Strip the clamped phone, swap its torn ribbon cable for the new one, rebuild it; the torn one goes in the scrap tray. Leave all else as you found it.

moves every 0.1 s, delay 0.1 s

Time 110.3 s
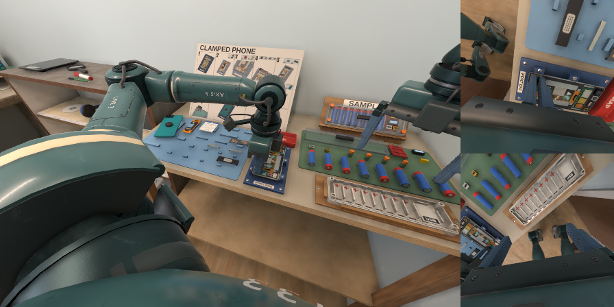C540 R577558315500600500566500425110e595514242 L520591343500600500536500593005e446537354 E548540

L498484501
L490489506
L479493512
L465496519
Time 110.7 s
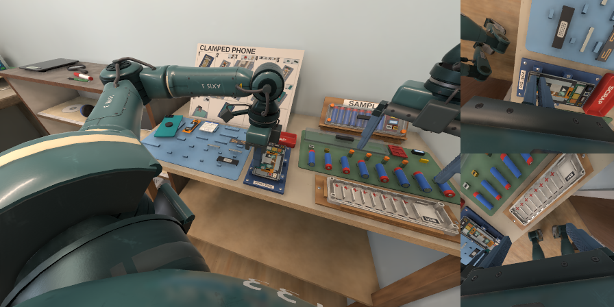C540 R577558315500600500566500425110e595514242 L518585344500600500536500593005e445535354 E548540

L456498525
L451500527
L450501528
L450501528500499500500
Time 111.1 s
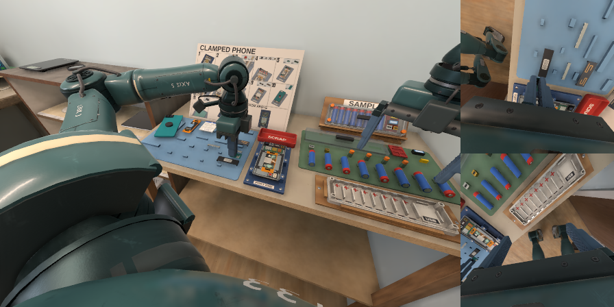C540 R577558315500600500566500425110e595514242 L500584355501600500536500593005e428538347 E548540

L452503527
L460513522
L470523516
L483526509e490505489
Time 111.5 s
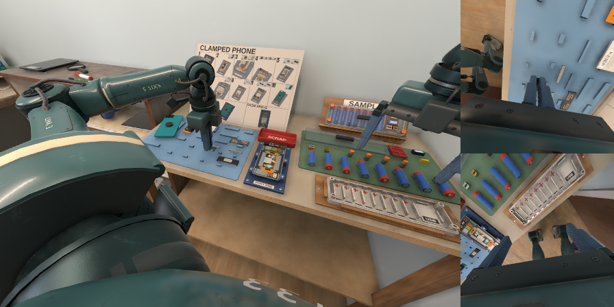C540 R577558315500600500566500425110e595514242 L482588365501600499535500594005e414542337 E548540

L493523504e496504494
L499516501e499502498
L501510501e500500499
L501506500e500501500
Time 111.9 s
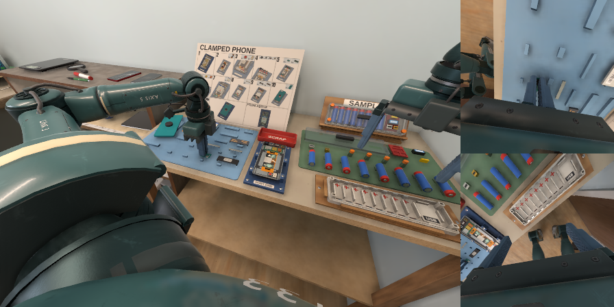C540 R577557315500600500566500425110e595514242 L479595367501600500535500594005e411543335 E548540

hold
hold
L500502500
L500502500500500500510
L500501500500500500504
